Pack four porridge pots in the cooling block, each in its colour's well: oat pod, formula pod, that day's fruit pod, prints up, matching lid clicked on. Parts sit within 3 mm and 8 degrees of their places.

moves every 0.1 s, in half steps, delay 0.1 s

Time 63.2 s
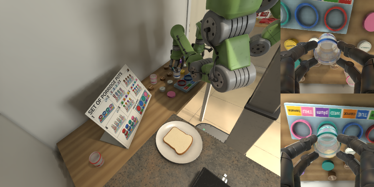C542 R579638466495600505429500430035t519475646i518526646m482525646r482475646e644600426 L542637456500600500428500430035t519525646i518474646m482474646r482526646e557597383

R500520500t500502499m500497499r500503499
R500524500
R501522499t500501500i500498500m500498500r500502500
R500518497t500501500i500500501m500499500r500501500
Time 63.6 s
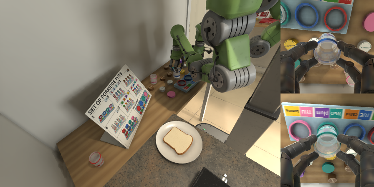C542 R578642466495600505428500430035t519475646i518526646m482526646r482474646e645603426 L542637456500600500428500430035t519525646i518474646m482474646r482526646e557597383

R500512497t500499500i500501500m500501500r500499500
R501506499t500498500i500502500m500502500r500498500
R501502499t500497500i500502499m500502500r500497500
Rt500497500i500503500m500503500r500497500
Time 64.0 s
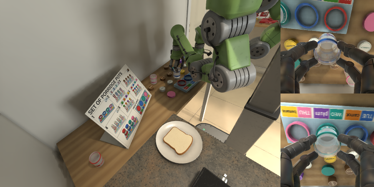C542 R578645466495600505428500430039t519473646i518527647m482527646r482473646e645604425 L542637456500600500428500430035t519525646i518474646m482474646r482526646e557597383

R500494497t500494500i500506500m500506500r500494500
R501482499
R500470506t500496500i500505500m500505500r500495500
R499460516499502499500t500497500
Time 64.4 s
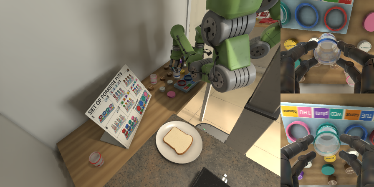C542 R578642466495600505429500430049t519467646i518533647m482533646r482467646e644602426 L542637456500600500428500430035t519525646i518474646m482474646r482526646e557597383

R495460537 L506498497
R490470565497500497500 L514498497
R488484585497500497500 L531498496
R485494594497500497500 L551500496
